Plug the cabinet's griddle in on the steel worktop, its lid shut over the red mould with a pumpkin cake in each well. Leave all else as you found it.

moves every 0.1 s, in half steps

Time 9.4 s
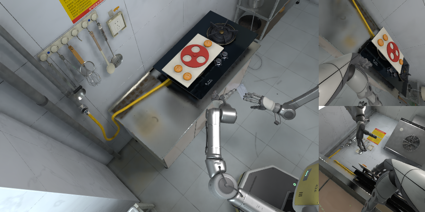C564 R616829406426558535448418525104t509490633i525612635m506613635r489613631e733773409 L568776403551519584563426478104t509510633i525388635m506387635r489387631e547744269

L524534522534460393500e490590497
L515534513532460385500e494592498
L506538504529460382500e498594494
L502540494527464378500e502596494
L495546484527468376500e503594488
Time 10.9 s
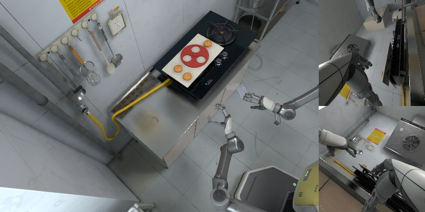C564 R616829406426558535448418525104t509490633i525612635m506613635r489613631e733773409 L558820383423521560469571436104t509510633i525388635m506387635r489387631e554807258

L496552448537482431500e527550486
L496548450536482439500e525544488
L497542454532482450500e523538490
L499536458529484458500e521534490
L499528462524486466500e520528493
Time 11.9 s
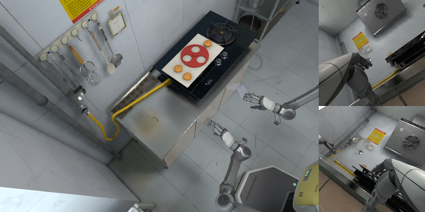C564 R616829406426558535448418525104t509490633i525612635m506613635r489613631e733773409 L557836367432543559532591472104t509510633i525388635m506387635r489387631e563822252

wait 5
L500496496
hold
hold
hold
R502500498 L502500498
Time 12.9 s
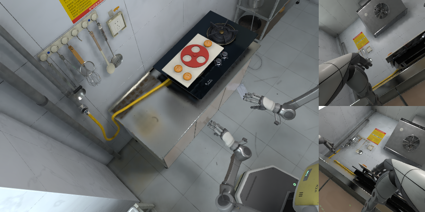C564 R616829406426558535448418525104t509490633i525612635m506613635r489613631e733773409 L557836366431542559532591472104t509510633i525388635m506387635r489387631e563822252

R502508498e496510502 L502508498e498508502
R500522498e496524502 L502522498e498522502
R500536498e498540500 L500536498e500536502
R500546498e498548500 L500546498e502542502
R502548498e498550500 L500548498e504546500
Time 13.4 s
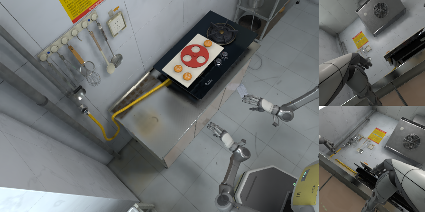C564 R616835406426558535448418525104t509490633i525612635m506613635r489613631e732780409 L557843366431542559532591472104t509510633i525388635m506387635r489387631e563829252

R502542498e498546500 L500542498e502542500
R502538498e498544500 L500538496e500540502
R500536498e498542500 L500536498e500540502
R500538498e498542500 L502538498e500540502
R500538498e498542500 L502538498e500540502
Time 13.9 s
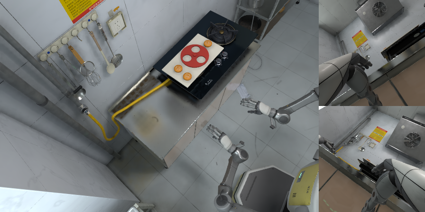C564 R616849406426558535448418525104t509490633i525612635m506613635r489613631e732792409 L557856366431542559532591472104t509510633i525388635m506387635r489387631e563841252

R500540498e498544500 L500540498e500542500
R500540498e498544500 L500540498e500542500
R502540498e500544500 L500540498e500542500
R502538498e500544500 L500538498e500542502
R502536498e498540500 L500536498e498542502
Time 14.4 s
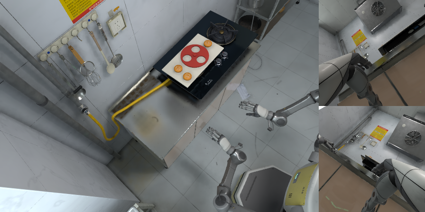C564 R616860406426558535448418525104t509490633i525612635m506613635r489613631e732804409 L557867366431542559532591472104t509510633i525388635m506387635r489387631e563852252

R500526498e498534502 L502528498e496538502
R500514498 L502514498e498522500
hold
hold
hold
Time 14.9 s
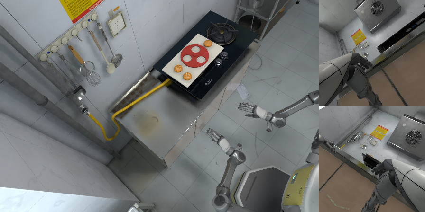C564 R616864406426558535448418525104t509490633i525612635m506613635r489613631e732808409 L557871366431542559532591472104t509510633i525388635m506387635r489387631e563857252

hold
R500498498
L485500509502500502500t500497501i500503501m500504500r500504500
L460502529509500507500t501495501i500505501m500505500r500505500
L443504544511502513500m500505500r500505500
L437504549513502515500t501496500i500503500m500505500r500505500e505478548
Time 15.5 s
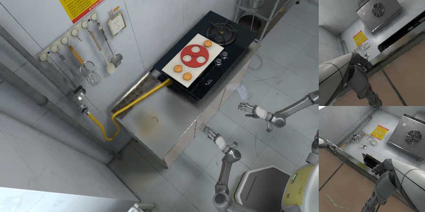C564 R616864406426558535448418525104t509490633i525612635m506613635r489613631e732808409 L550872372429535561527594477097t509505634i525393636m506392635r489391631e563856256

L437502549513500513500t501497499i500503499m500504500r500504500
L437500549511500511500t501497500m500503500
L445500542509502509500t500494501i500503500m500503500
L456500535t500499500i500501500m500501500
L464500531
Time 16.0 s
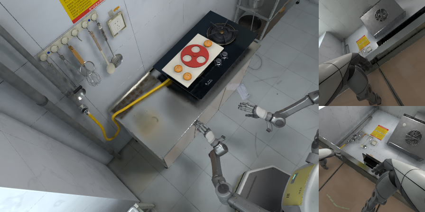C564 R616864406426558535448418525104t509490633i525612635m506613635r489613631e732808409 L534872385427522565517597485086t510499634i525397636m506397635r489395631e568851269

L466498531
L476498522
L488498507m500499500
hold
Lm500496500
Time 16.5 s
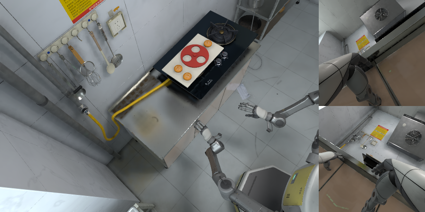C564 R616864406426558535448418525104t509490633i525612635m506613635r489613631e732808409 L530872389427521565516598486087t510501634i525397635m506399635r489395631e571850274

Li500499500
L492502505496498496500t501496500i500503500m500503500r500504500
L492510505493498492500t501493500i500507500m500507500r500507500
L490514505t502490500i500511500m500511500r500510500
L490512505493500492500t502490501i501515501m500501501r500501500
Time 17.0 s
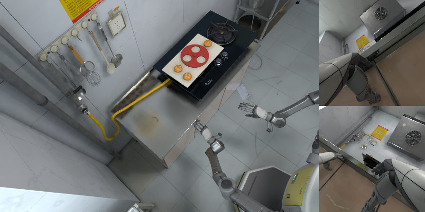C564 R616864406426557535448418525104t509490633i525612635m506613635r489613631e732808409 L530873389427522565517598486077t511493634i525399635m506400634r489400631e572850275

L490512505t500499500i500503501m500501501
Lt500488500i500510501m500505501r500503500
Lt502468494i499523500m500512500r500506501
Lt505447484i498537497m500520499r500510501
L492512501494500494500t505453481i498540496m500521498r500510501
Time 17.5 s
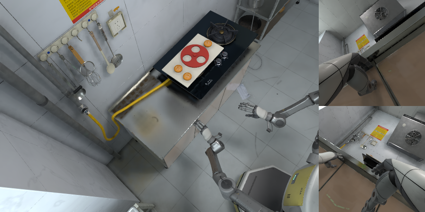C564 R616864406426557535448418525104t509490633i525612635m506613635r489613631e732808409 L530872389427522565517598486031t519451626i525404635m506403635r489402632e572850275

L498516496t503468483i498544491m500528496r500509500
L505520490492502495500t492541512i500509500m500510500r500511499
L513522483494506494500i500510500m500510500r500511499
L520522476493510492500i500510500m500511500r500512499
L526516468493510492500i499515500m500515500r500515499e465498456
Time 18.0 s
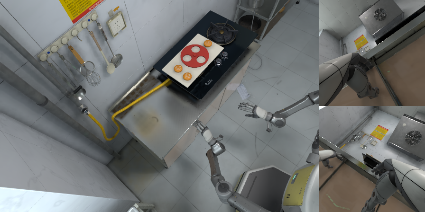C564 R616864406426558535448418525104t509490633i525612635m506613635r489613631e732808410 L533872386431525568518597483062t513482634i526404635m507404636r489404631e567850270

L529514462493514492500i499517499m500517499r500517499
L533512456491516491500i499519499m500518499r500518499
L536512445489516489500i499519499m500519498r500518498
L541514435489516491500i499520499m500519498r500518498
L541516427489514491500i498519498m499519497r500518498
